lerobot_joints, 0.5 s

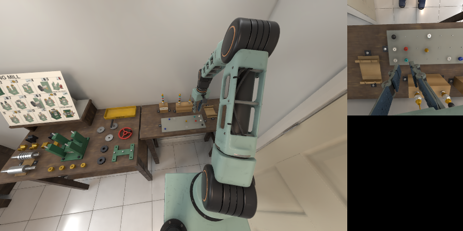R joints 10 42 6 98 -7 40 -20, 550 -45 99, 1 0 -100, -34 94 0, 26. Torso joints 414. Base. Camera -5 134 734, 62 -1 -79, -2 -100 0
{"j1.pos": 9.8, "j2.pos": 42.1, "j3.pos": 6.4, "j4.pos": 97.8, "j5.pos": -6.5, "j6.pos": 39.8, "j7.pos": -20.0, "grip.pos": 19, "t1.pos": 414.1, "forward.pos": 0.0, "left.pos": 0.0, "turn_left.pos": 0.0}

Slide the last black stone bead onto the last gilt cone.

{"j1.pos": 15.5, "j2.pos": 40.8, "j3.pos": 5.6, "j4.pos": 110.8, "j5.pos": -7.6, "j6.pos": 28.4, "j7.pos": -24.5, "grip.pos": 20, "t1.pos": 414.1, "forward.pos": 0.2, "left.pos": 0.0, "turn_left.pos": 0.0}
